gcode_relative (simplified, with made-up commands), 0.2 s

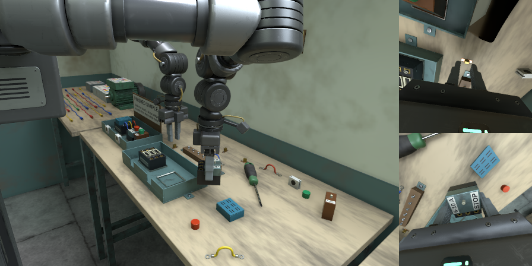R 459 -174 912, 0 -1 -100, -51 -86 1, 60. L 504 181 867, 0 0 -100, 97 24 0, 24. Camera 125 -730 1272, 44 82 -36, 88 -47 2

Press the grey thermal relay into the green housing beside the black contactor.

T1 G91 G1 X-22.9 Y47.4 Z3.0 A-0.1 B-0.1 C-18.7 S49.6
